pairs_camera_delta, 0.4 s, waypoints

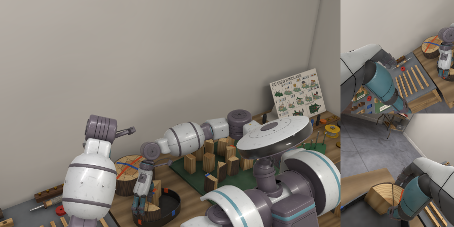R -114 417 1748, 1 87 50, -39 46 -79, 62, tips 22 16 153, 30 98 154, 5 99 154. L -244 182 1352, 1 86 51, 52 44 -74, 119, tips 21 14 152, 30 -130 154, 6 -130 154. Base. Camera 1368, -1 -86 -52

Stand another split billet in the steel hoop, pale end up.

R: position x=+2 y=+2 z=-1 rotation rx=+0.0 ry=-0.4 rz=-0.3 grip=-15 thumb thumb_x=+1 thumb_y=+20 thumb_z=-3 index index_x=+0 index_y=-11 index_z=-1 middle middle_x=+0 middle_y=-5 middle_z=-1 | L: position x=+0 y=+0 z=+0 | base forward=+0 left=+0 turn_left=+0.0
